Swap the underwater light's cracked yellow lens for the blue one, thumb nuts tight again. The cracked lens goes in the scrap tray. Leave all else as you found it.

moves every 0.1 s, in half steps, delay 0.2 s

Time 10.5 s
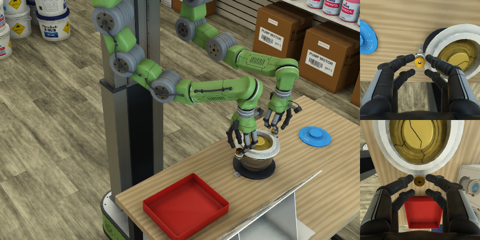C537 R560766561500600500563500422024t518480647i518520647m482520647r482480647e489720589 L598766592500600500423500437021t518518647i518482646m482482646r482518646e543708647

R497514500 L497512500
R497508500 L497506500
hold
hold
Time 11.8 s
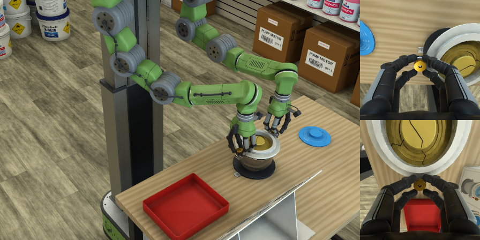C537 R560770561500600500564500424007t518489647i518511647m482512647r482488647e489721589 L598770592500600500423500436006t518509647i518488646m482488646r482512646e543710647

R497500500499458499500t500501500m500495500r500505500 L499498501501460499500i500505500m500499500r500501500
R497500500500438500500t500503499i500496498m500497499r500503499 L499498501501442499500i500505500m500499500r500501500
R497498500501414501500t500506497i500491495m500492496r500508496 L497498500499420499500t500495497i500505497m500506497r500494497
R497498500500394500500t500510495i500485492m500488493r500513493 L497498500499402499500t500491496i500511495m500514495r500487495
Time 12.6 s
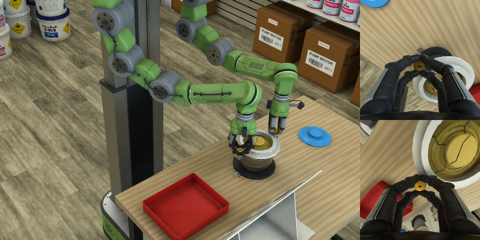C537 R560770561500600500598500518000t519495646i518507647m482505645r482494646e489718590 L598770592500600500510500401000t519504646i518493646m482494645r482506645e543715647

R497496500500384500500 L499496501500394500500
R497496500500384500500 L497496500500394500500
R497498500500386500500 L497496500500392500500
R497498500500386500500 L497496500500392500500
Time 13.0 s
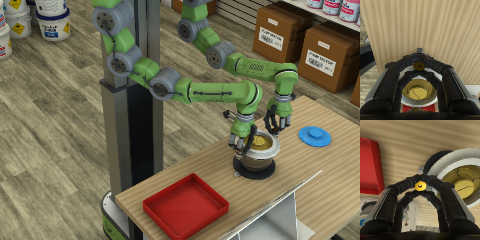C537 R560770561499600500549500587000t519496646i518507647m482505645r482494646e489716590 L598770592500600500579500439000t519504646i518493646m482494646r482505645e544718646

R497496500500384500500 L497496500500394500500
R497496500500384500500 L497496500500394500500
R497496500501386499500 L497498500500392500500
R497498500501386499500 L497496500500394500500
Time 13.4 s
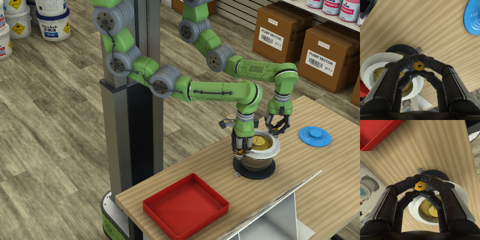C537 R560770561499600500454500589000t519495646i518506647m482505645r482494646e489713590 L598770592500600500596500527000t519504646i518493646m482494646r482505645e544722646

R497498500500384500500 L499496499500394500500
R497496500499384499500 L499498499500394500500
R497496500500386500500 L499496499500394500500
R497498500500386500500 L499496499500392500500
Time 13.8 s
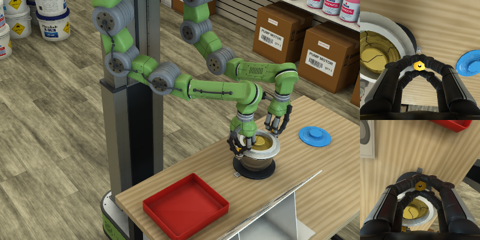C537 R560770561500600500402500522000t519495646i518506647m482505645r482494646e488710590 L598770592500600500547500588000t519504646i518493646m482494646r482505645e545725645

R497498500500384500500 L499498499500392500500
R497496500501384499500 L499496499500394500500
R497496500501386499500 L497496500500394500500
R497498500500386500500e501476499 L497498500500394500500
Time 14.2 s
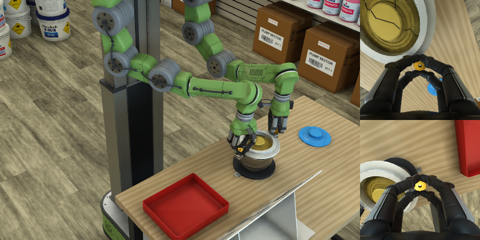C537 R560770561500600499415499448000t519495646i518506646m482505645r482494646e488707590 L598770592500600500477500597000t519504646i518494646m482496645r482503644e546728645

R497498500500386500500 L497496500500394500500
R497496500500390500500 L497496500500396500500
R497496500500408500500 L499498499499414499500
R497498500500432500500e501496499 L499498499499438499500
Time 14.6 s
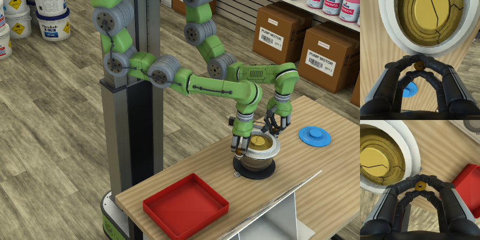C537 R560770561500600500495500400000t519495646i518506646m482505645r482494646e488703590 L598770592499600500409499542000t519504646i518494646m482496645r482503644e546730644

R497498500501464499500 L499496499500468500500
Rt500508496i500485493m500488495r500513494
Rt500506497i500487494m500491496r500511495
hold
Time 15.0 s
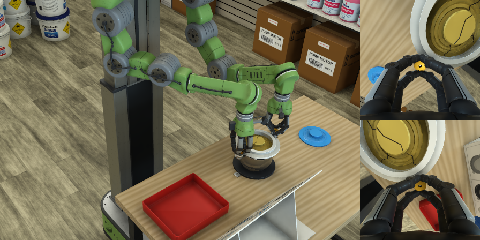C537 R560770561500600500527500404000t519495646i518506647m482505645r482494646e488702590 L598770592500600500401500514000t519504646i518494646m482497645r482503644e546732644

Rr500511495
R497496500500508500500t499503498i500492496m500495497r500506497 L497496500500508500500t499494496i500509495m500505497r500494497
R497494500500518500500t499495500i500502499m500504500r500498499 L497492500500518500500t499503499i500499499m500495500r500504500
R497492500500536500500t499491501i500508500m500509501r500492501 L499492499501538499500t499510500i500492501m500489502r500511502
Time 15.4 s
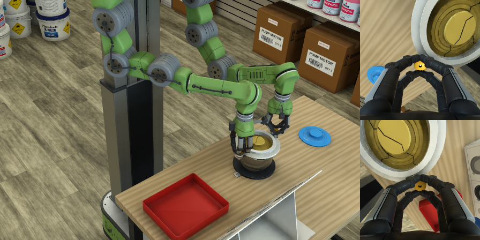C537 R560770561500600500522500402000t519494646i518506646m482506646r482493646e488702590 L598770592499600500402499517000t519505646i518493646m482497644r482504644e546731644

R497490503500558500500t500491500i500509500m500510501r500492500 L497490500499558499500t500510501i500491501m500487503r500512502
R497492503500582500500t500493500i500508501m500509501r500492501 L496492502500582500500t500509501m500488503r500510502
R496498502500600500500i500504500m500504500r500496500 L496498502500598500500m500495501
R497500500500608500500t500499500m500501500 L497500500500604500500t500501500i500499500m500499500r500501500
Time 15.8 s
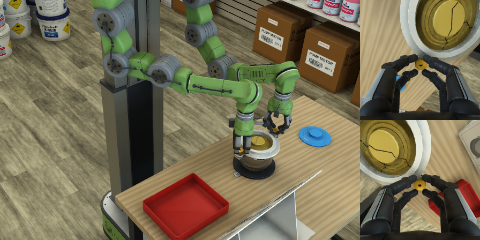C537 R560768561500600500471500404015t518484646i518515647m482516646r482485646e488704590 L598768592500600500423500563015t519516647i518485647m482484647r482516647e546730644

R497500500499610501500 L499500501500608500500t500499500
R497498500499610501500t500501500r500501500 L499498501500608500500
R499500501500610500500 L496498502500606500500r500499500
R497500500500610500500 L496498502500606500500
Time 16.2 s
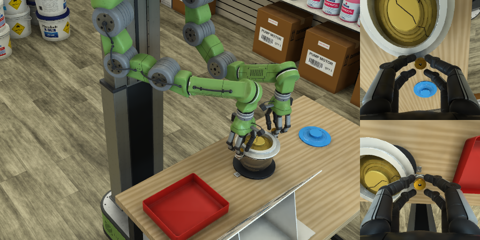C537 R560768561500600500415500448016t518484646i518516646m482516646r482484646e488707590 L598768592499600500483500599015t519516647i518484647m482484647r482516647e546727645

R496498502499610499500 L497498500500606500500
R496498502499610499500 L497498500499608499500
R497498500500610500500 L497498500500608497500
R499498501500610500500 L499498501501606499500
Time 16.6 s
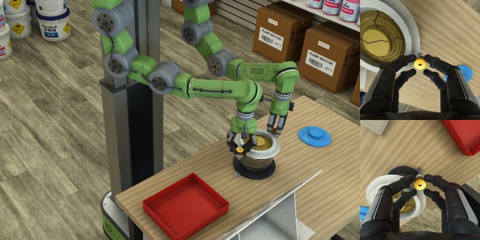C537 R560768561500600499404500529015t518484646i518516646m482516646r482485646e488712590 L598768592499600500561501580015t519516647i518484647m482484647r482516647e545725645

R497500500500608500500 L499498501500606500500
R497500500500608500500 L499498501500606500500
R499498501500610500500 L497498500500606500500
R497498500500610500500 L496498502500606500500
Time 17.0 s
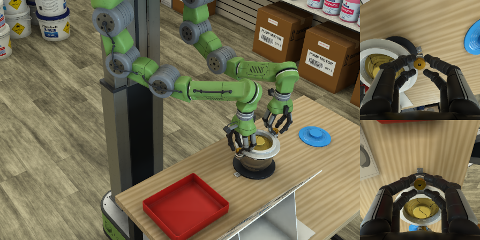C537 R560768561500600500458500591015t518484646i518516646m482516646r482485646e488715590 L598768592500600500599500510015t519516647i518484647m482484647r482516647e545722645

R497498500500610500500 L496498502499606499500
R497498500500610500500 L497498500499606499500
R499498501500610500500 L497498500501608499500
R497500500500610500500 L499498501501608499500
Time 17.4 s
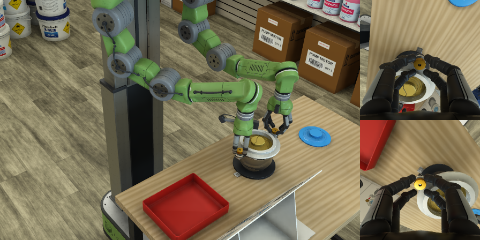C537 R560768561500600500540500592015t518484646i518516646m482516646r482485646e489718590 L598768592500600500576500435015t519516647i518484647m482485647r482516647e544719646

R497498500500610500500 L497498500500606500500
R496498502500608500500e501504499 L497498500500606500500
R497498500500608500500 L496498502500608500500
R497498500499610499500 L496498502500606500500
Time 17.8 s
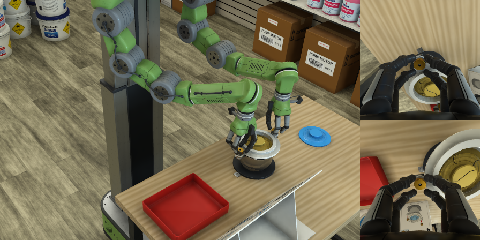C537 R560768561499600500595501532015t518484646i518516646m482516646r482485646e489720589 L598768592500600500504500400015t519516647i518484647m482485647r482516647e544715646

R496500502499610499500 L499500501500606500500
R499500501500610500500 L499500501499606499500
R499502501501606499500 L499502501500604500500
R497504500499588499500 L497504500500586500500
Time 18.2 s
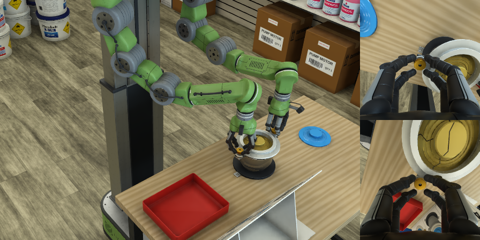C537 R560768561500600500587500451015t518484646i518516646m482516646r482485646e490722589 L598769592500600500430500429015t519516647i518484647m482485647r482516647e543712647

R497504500500566500500 L497502500500564500500
R496502502500536500500 L496500502500534500500
Re500504500 Le501474499
hold
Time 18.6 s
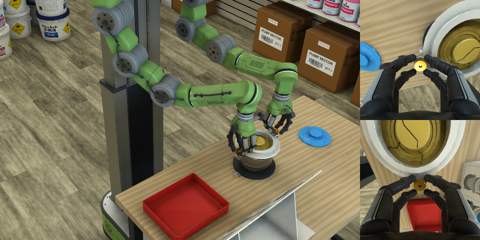C537 R560770561500600500552500415015t518484646i518516646m482516646r482485646e490724589 L598769592500600500404500470015t519516647i518484647m482485647r482516647e543710647

hold
hold
hold
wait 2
L497498500
